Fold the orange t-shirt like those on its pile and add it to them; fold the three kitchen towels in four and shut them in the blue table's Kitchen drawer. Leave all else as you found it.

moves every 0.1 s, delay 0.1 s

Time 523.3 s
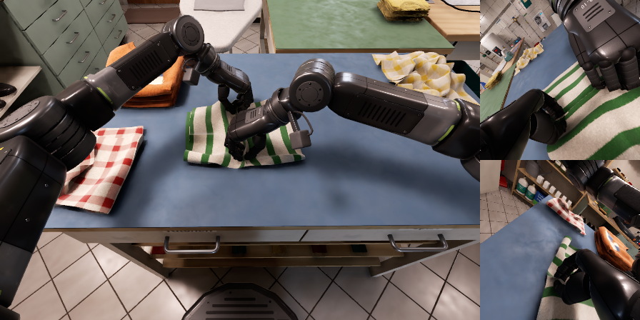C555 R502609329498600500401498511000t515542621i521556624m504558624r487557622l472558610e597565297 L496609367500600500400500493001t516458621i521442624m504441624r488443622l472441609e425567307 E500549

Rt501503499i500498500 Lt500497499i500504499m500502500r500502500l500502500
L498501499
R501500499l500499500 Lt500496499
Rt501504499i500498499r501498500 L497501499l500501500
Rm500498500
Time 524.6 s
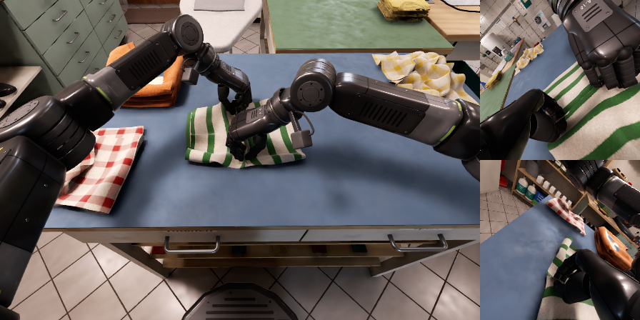C555 R502609329498600500401498511000t515542622i521556624m504557625r488555622l472556609e598565297 L496608367501600500400501493000t516457622i521442625m504443624r488447622l472445609e425567307 E500549

Rm500497499r500497500
hold
hold
hold
hold
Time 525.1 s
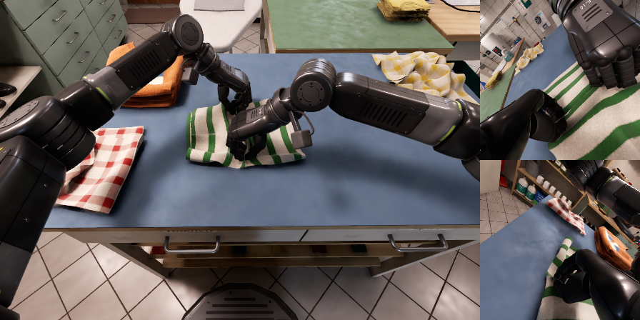C555 R502609329498600500401498511000t515542622i521556624m504556624r487554622l472555609e598565297 L496608367501600500400500493000t517457622i521442625m504444624r488447622l472445609e425567307 E500549

R499495499 L500497499
R497490498500499499500e497491504 L502491499500501501500e502492502
R496486499l500499500 L503486500
R495485498t501506498 L504484500500501500500
R495484498500499500500 L503485499500501500500
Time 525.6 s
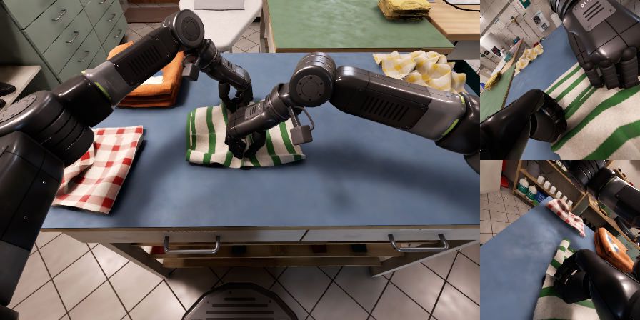C555 R501605328499600500400499510000t515542622i521556625m504556624r487553622l472555610e597562298 L496605367500600500400500494000t517457622i521442625m504444624r488447622l472445609e426564308 E500549

R495484498 L504485499
R496485499500499499500i500495498 L503484499500501500500
R496485499500499499500 L504485500
R496485499 L504485499500501500500
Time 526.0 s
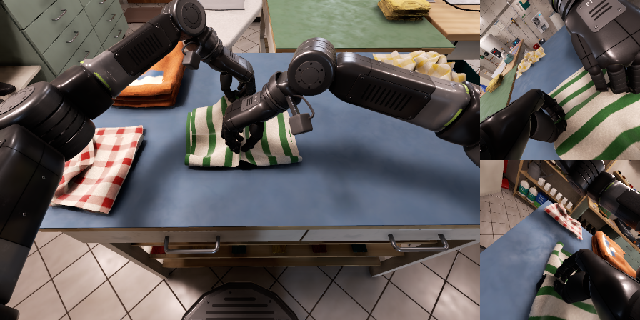C555 R500600328499600500400499508000t515542622i521556625m504555624r488553622l472554609e595559299 L498599367500600500400500495000t517457622i521443625m504444624r488447622l472445609e427561308 E500549

R496486499500499500500 L504486499
R497491499 L502490499501501500500
hold
hold
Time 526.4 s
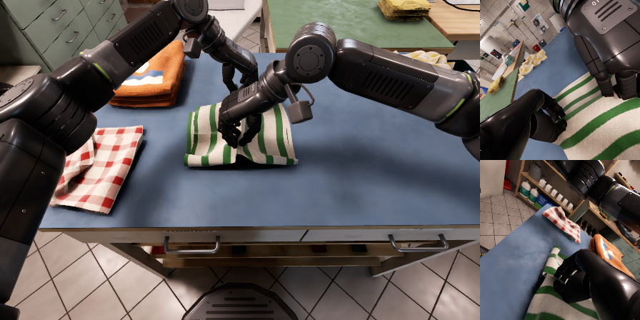C555 R498595328500600500400500507000t516542622i521556625m504555624r488552622l472554609e594557300 L499595367500600500400500496000t517457622i521443625m504444624r488447622l472445609e429559309 E500549

R500499499
hold
hold
hold
L499499499
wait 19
Lm500502500
hold
Ll500501500
Li500507498m500502499r500501500
hold
hold
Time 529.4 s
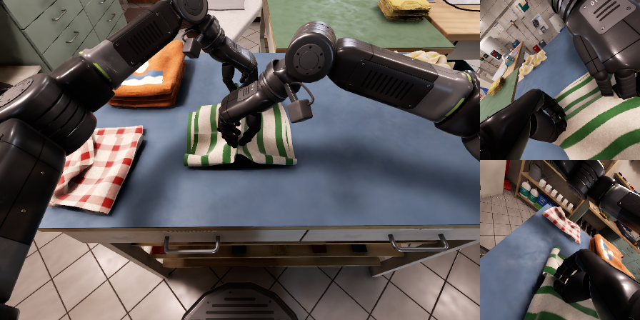C555 R498595328500600500400500507000t516542622i521556625m504555624r488552622l472554609e594557300 L499595367500600500400500497000t517458622i522444625m504445624r488448622l472446609e429559309 E500549

hold
Lt500493497
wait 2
R499495499 L499495499t500493498
R499490499 L499490499i499506498
R499486499 L499486499
R500485498 L500485499
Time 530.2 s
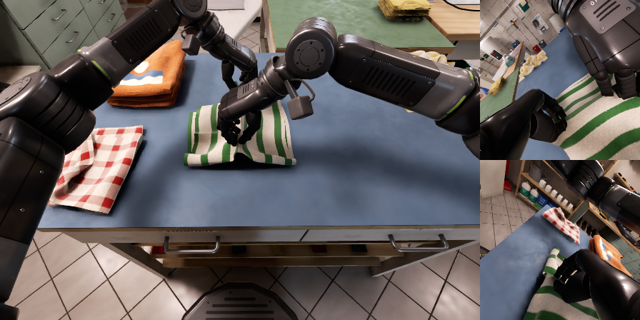C555 R498593328500600500400500507000t516542622i521556625m504555624r488552622l472554609e593556300 L499593367500600500400500497000t517458623i521443625m504445624r488448622l472446609e429558309 E500549

R500485498 L500485499t500493497m500502499l500501500
R500486498 L500486499
R500487499 L500487499
R499486499 L500486499i499507498
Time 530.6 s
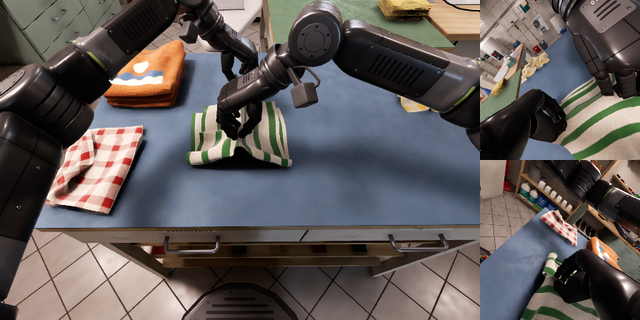C555 R498588328500600500400500507000t516542622i521556625m504555624r488552622l472554609e593554301 L499588367500600500400500497000t516458623i521443625m504445624r488448622l472447609e429556309 E500549

R500486499 L500486499
R500486498 L500486499
R500491498 L499491499
hold
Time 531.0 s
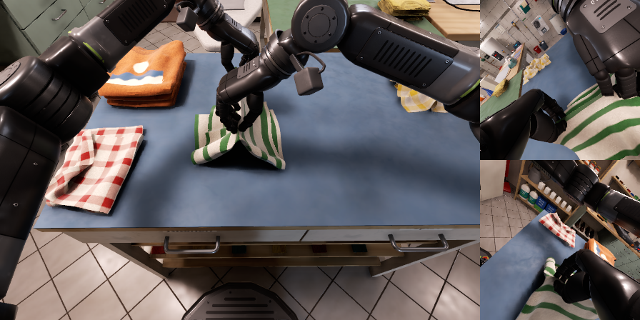C555 R498583328500600500400500507000t516542622i521556625m504555624r488552622l472554609e593552301 L499583367500600500400500497000t516458623i521444625m504445624r488448622l472447609e430553309 E500549

hold
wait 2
L500498499
hold
hold
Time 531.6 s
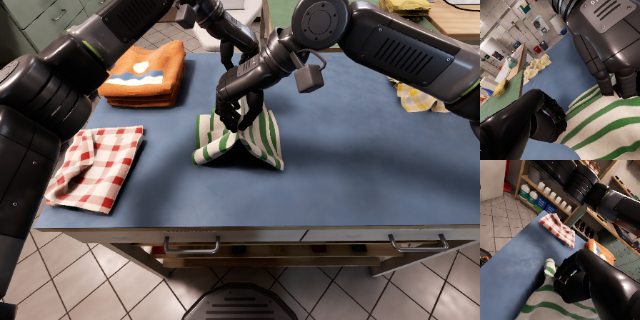C555 R498583328500600500400500507000t516542622i521556625m504555624r488553622l472554609e593552301 L499583367500600500400500497000t516458622i521443625m504445624r488448622l472447609e430553309 E500549

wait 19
R499509499e501501499 L499510499e499503500
R499519499 L499520499e497508499
R500526499 L499527499
R500525498 L500524499
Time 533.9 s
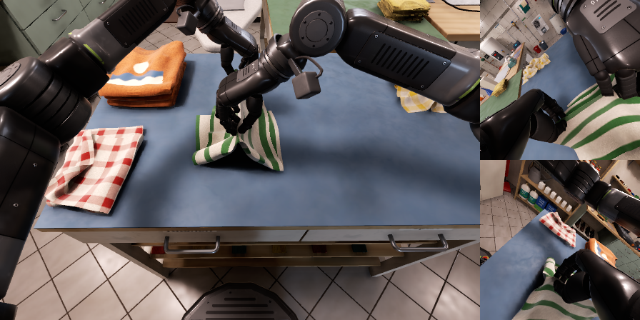C555 R498588328500600500400500507000t516542622i521556624m504555624r488553622l472554609e593554301 L499588367500600500400500496000t516458622i521443626m504445624r488448622l472447609e429556309 E500549

R500521498 L500521499
R500518498 L500517499
R500513499 L500513499
R500509499i499496499 L500508499t500493498
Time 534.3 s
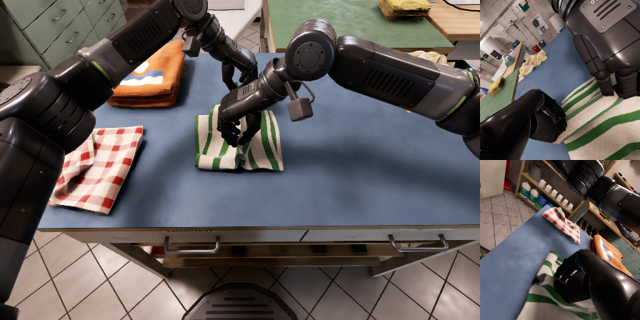C555 R498596328500600500400500507000t516542622i521556624m504555624r488553622l472554609e594558300 L499596367500600500400500497000t516458622i521443626m504445624r488448622l472447609e428560309 E500549

Rt500504499i499497499m500499500 Lt499496499i500505498m500501500r500499500l500498500
Rt500503499 L499500499t499503501i500500499m500497501r500494500l500494500
Rt501500500i500499499m500501500r500502500l500502500 Lt499509502i500497500m500495501r500493499l500494500
Rt500495501i500502500m500503500r500505500l500506500 Lt499510502i500497500m500495501r500492500l501493500
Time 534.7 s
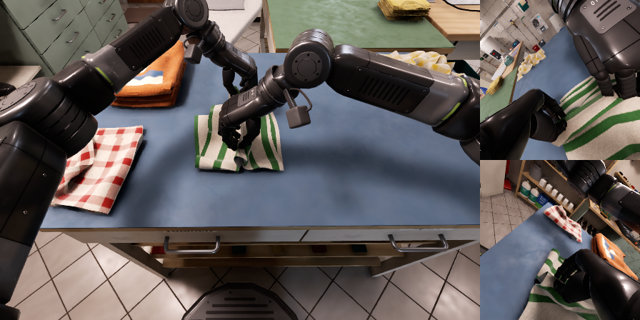C555 R498598328500600500400500507000t515542622i520556625m504556625r488553622l472554609e594559300 L499598367500600500400500497001t516459623i521443625m504444625r488445622l472444609e428561309 E500549

Rt500492502i500504501m500505501r500508500 Lt499507501l500495500
Rt500492502l500506500
Rt500495501l500504500
Rt500496500i500503500m500502500r500503500l500505500 Lt500502500i500498500m500498500r500498500l500497500
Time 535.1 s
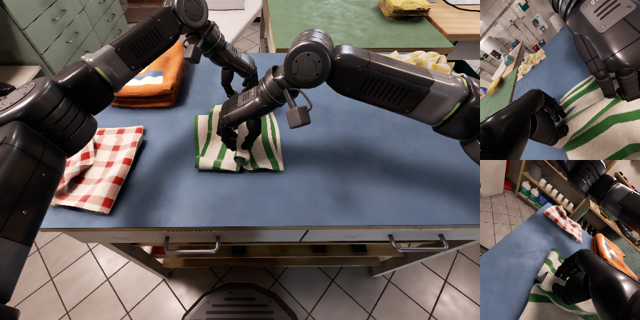C555 R498598328500600500400500507010t515534624i521560625m504560625r488560622l472561609e594559300 L499598367500600500400500497012t515467624i521440625m504440626r488439622l472438609e428561309 E500549

Rt500496500i500503500m500503500r500503500l500504500 L500498499i500497500m500497500r500497500l500497500
R499498499t500497500 Lt500502500
Rr500502500
Rt500498500i500503500m500503500r500503500l500503500 Lt500502500i500498500m500498500r500498500l500498500
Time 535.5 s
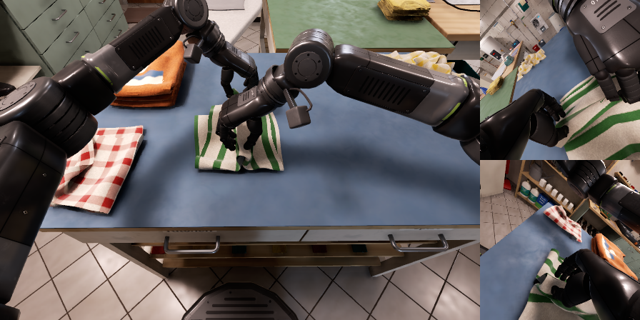C555 R498598328500600500400500507017t515531624i521563625m504563625r488563622l472565609e594559300 L499598367500600500400500497017t515469624i521437625m504437626r488436622l472435609e428561309 E500549

Rt500497500i500504500m500503500r500504500l500503500 Lt500504500i500497500m500497500r500497500l500497500
R500498499r500503500 L500498499t500503500i500497500
hold
Rt500497500i500502500m500502500r500502500l500503500 Lt500502500i500498500m500498500r500498500l500498500
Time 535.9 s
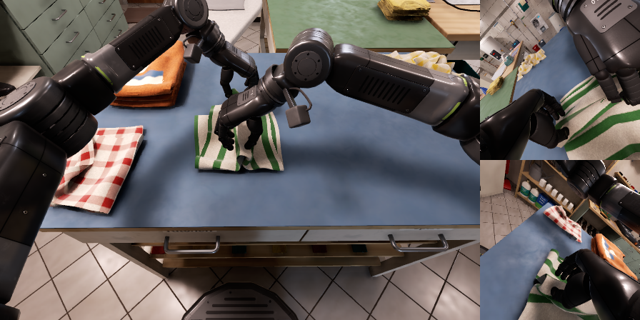C555 R498597328500600500400500507023t515528624i521566625m504566625r488567622l472568609e594558300 L499598367500600500400500497023t515472624i521434625m504434626r488433622l472432609e429561309 E500549

Rt500497500i500503500m500503500r500503500l500504500 Lt500503500i500497500m500497500r500497500l500496500
R500497499i500502500r500502500l500503500 L499497498t500502500i500498500m500498500r500498500l500498500
R502491499501504500500t500497500i500503500m500504500r500503500l500503500 L497491498500496499500t500504500i500496500m500496500r500497500l500496500
R504483498501509501500 L494483498500492498500t500502500i500498500m500498500l500498500
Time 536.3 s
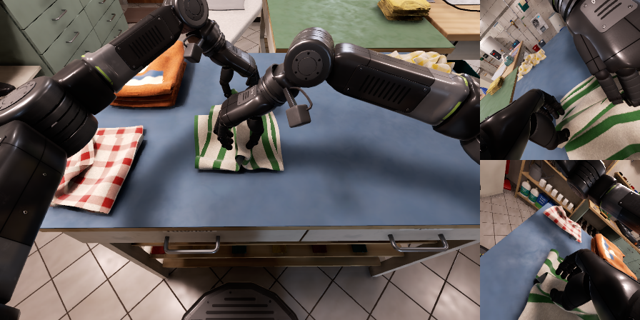C555 R498597328500600500400500507029t515525624i521569625m504569625r488570622l472572609e594558300 L499597367500600500400500496028t515475624i521432625m504432626r487431622l472429609e428560308 E500549

R507474498501512502500t500496500i500503500m500503500r500503500l500503500 L490474498500489498500t500504500i500496500m500496500r500496500l500496500
R510469497500512502500 L488470497500489498500t500502500i500498500m500498500r500498500l500498500
R512470497500512501500t500496500i500503500m500503500r500503500l500503500 L485470496500488498500t500504500i500496500m500496500r500497500l500496500e479486496
R514478497500512501500 L484476495500488498500t500502500i500498500m500498500l501498500
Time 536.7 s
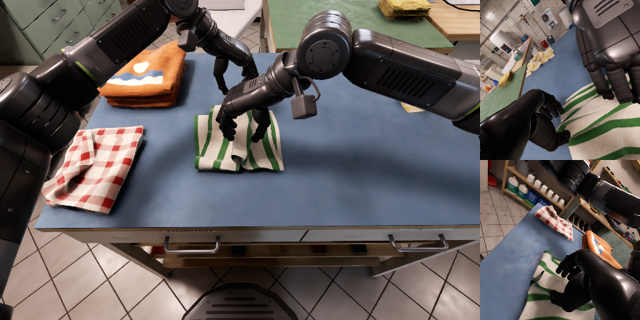C555 R502587328497600501403497522036t515521624i521572625m504572625r487573622l472575609e599553297 L495588367502600500402502482035t514478624i521428625m504428626r487427622l472425609e420557307 E500549

R516487496500513501500i500502500r500502500e517489488 L481484492501487499500t501503500i500498500m500498500r500498500l501498500
R518494495501515501500i500502500m500501500r500502500l500502500 L478491489501486499500i500499500r500498500l500499500
R522498493501516501500 L474494483500485499500
R524500492501515501500t500499501m500501500 L470496478500485499500t500501500i500499500m500499500l500499500
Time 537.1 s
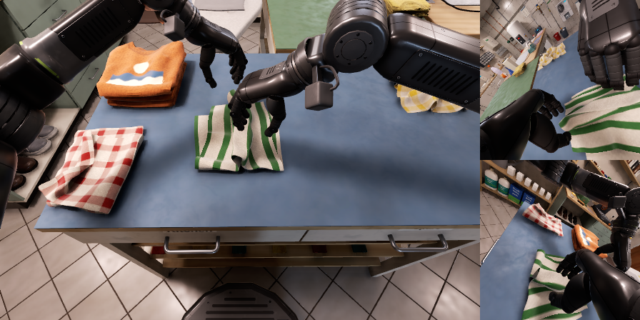C555 R508583327496600502409496540040t515519624i521575626m504575626r487575622l472577610e606550292 L488583364504600502406504465040t515481624i521425625m504425626r487425622l473423609e408555303 E500549

R526499492500515501500 L468496473500485499500
R526499492500515501500t501499500 L467496471501485499500t500501500i500499500r500499500l500499500
R525499492500516501500 L469496469500485499500
R522499493501516500500t500499500i500501500m500501500r500501500l501501500 L472497469500484499500t500501500i500499500m500499500l500499500
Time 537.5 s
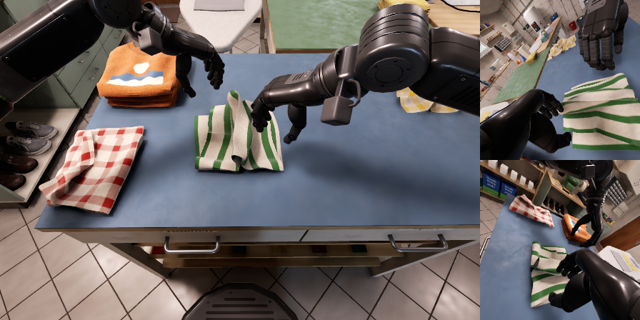C555 R518583324495600503419494558042t515518625i521575626m504575626r487576622l472578610e615550284 L475581354505600504416506446042t515482624i521424625m504425626r487424622l473422609e391555292 E500549

R517499494501515500500t500499500 L478498470500485499500
R511499496501514500500 L483499472500485500500e476494477
R506500497500512500500 L489500474500487500500
R502501497500510500500 L495502475500489500500
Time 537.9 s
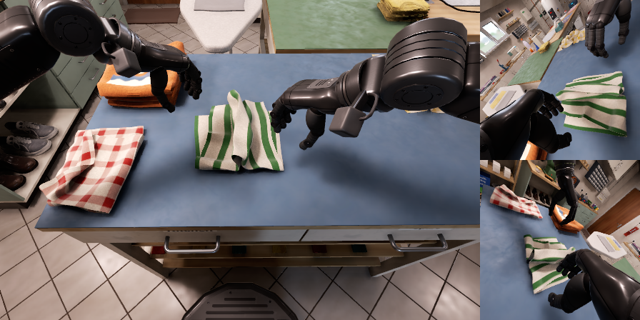C555 R524583323495600506432493573044t515517624i521576626m503576626r487577622l473579610e618549281 L467581343505600505429507430043t515482624i521424625m504424626r487423622l473421609e382554284 E500549

R500503497501508500500 L499504476500490500500
R498504497501508501500 L502506476500490500500
R498506497500507500500 L505508476500491500500
R498507497500507500500e495499505 L509511476500491499500
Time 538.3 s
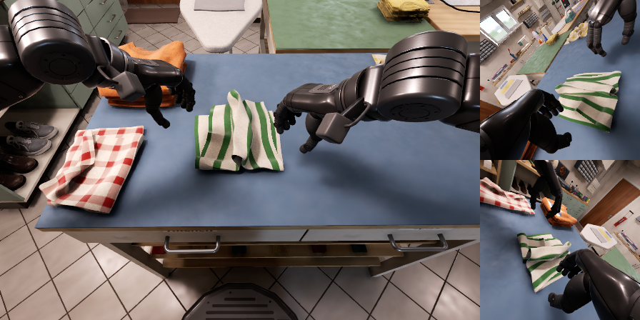C555 R524585322495600507442492581044t515517624i521576626m503576626r487577622l473579610e617550282 L467583334505600506439508421044t515482624i521424625m504424626r487423622l473421609e379554280 E500549

R498508497501507500500 L512513477500491500500
R498508497501508500500 L514512479500491500500
L511507486501494500500
hold
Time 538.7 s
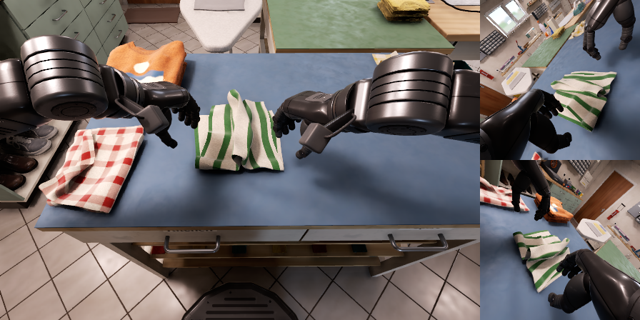C555 R523588321496600507450491586044t515517624i521576626m503576626r487577622l473579610e616550283 L471588326504600507449508414044t515482624i521424625m504424626r487423622l473421609e381556283 E500549

hold
R499499499
hold
R497502500500501500500t500501500i500499500m501499500r500499500l500499500 L503502498499500500500
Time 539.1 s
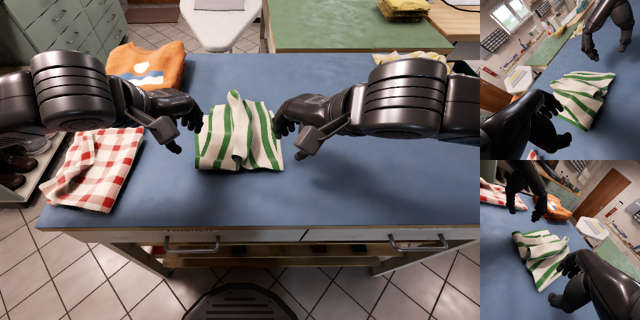C555 R523588321496600507450492586044t515517624i521576626m503576626r487577622l473579610e616550284 L472588325504600508450509414044t515482624i521424625m504424626r487423622l473421609e381556283 E500549

R493507501499502500500 L508507498499499501500
R490512502498502499500t500503500i500498500r500498500l500498500 L512512498498498501500i500501500m500501500l500501500
R489514503498502499500t500507499i500496499m500498499 L513514499498497501500
R490514503498503499500t500501500i500499500m500499500r500497500l500497500 L511514499498497501500t500499500r500501500
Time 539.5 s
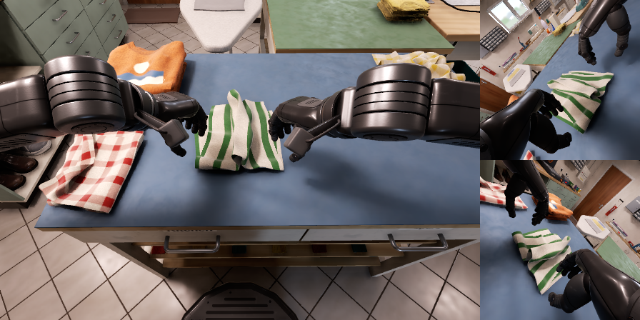C555 R520591322497600506452493587041t515519624i521575626m504575626r487575622l473577610e612552288 L475591325503600506452507413043t515482624i521424625m504424626r487423622l473422609e385558286 E500549

R491513502498503499500t500504500i500497500m500498500 L510513498498497501500
R493513501499503499500t500500501i500499500r500497500l500499500 L507512498i500501500e509503507
R495513500499502499500t500502500l500498500 L505513498498498501500
R497513499499502499500t500507498i500496499m500497499 L503514499499498501500
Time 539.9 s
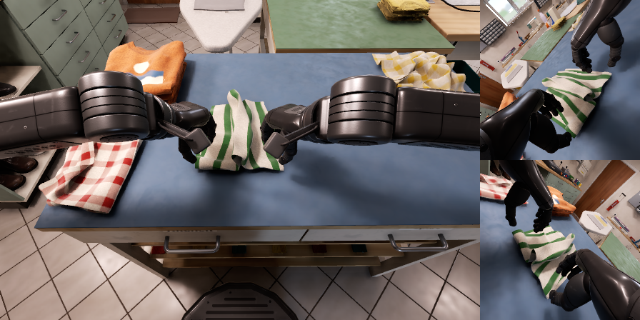C555 R517597323498600504455496589035t515523625i521572625m504573625r487572622l473575610e608555291 L478597324502600503454504411042t515482624i521425625m504425626r487424622l473422609e388560289 E500549

R498513499t500499500i500499500m500498500 L502514499
R500515499t500498500 L501515499
R500515499e501506499 L500515499
R500515499 L500514499
